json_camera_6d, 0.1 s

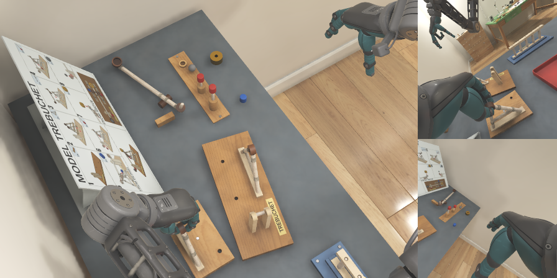R 284 -178 998, 4 46 89, -53 -74 41, 96, tips 15 -12 123, 24 105 124, 6 106 125, -10 40 66. L -55 174 995, 4 47 88, -85 48 -22, 7, tips 15 -36 124, 24 -57 126, 6 -57 126, -10 -40 64. Base. Camera 1108, -4 -46 -89
{"right": {"position": [0.284, -0.178, 0.998], "rotation": [-0.847, 0.485, -0.216, -0.529, -0.742, 0.411], "gripper": 0.096, "thumb": [0.015, -0.012, 0.123], "index": [0.024, 0.105, 0.124], "middle": [0.006, 0.106, 0.125], "ring": [-0.010, 0.040, 0.066]}, "left": {"position": [-0.055, 0.174, 0.995], "rotation": [0.523, 0.744, -0.416, -0.852, 0.477, -0.217], "gripper": 0.007, "thumb": [0.015, -0.036, 0.124], "index": [0.024, -0.057, 0.126], "middle": [0.006, -0.057, 0.126], "ring": [-0.010, -0.040, 0.064]}, "base": [0.000, 0.000, 0.000]}

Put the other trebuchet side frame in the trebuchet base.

{"right": {"position": [0.284, -0.178, 0.998], "rotation": [-0.847, 0.486, -0.216, -0.530, -0.742, 0.410], "gripper": 0.096, "thumb": [0.015, -0.012, 0.123], "index": [0.024, 0.105, 0.124], "middle": [0.005, 0.106, 0.125], "ring": [-0.010, 0.040, 0.066]}, "left": {"position": [-0.055, 0.172, 0.990], "rotation": [0.523, 0.744, -0.415, -0.852, 0.477, -0.217], "gripper": 0.000, "thumb": [0.016, -0.048, 0.120], "index": [0.023, -0.051, 0.124], "middle": [0.006, -0.051, 0.123], "ring": [-0.010, -0.040, 0.061]}, "base": [0.000, 0.000, 0.000]}
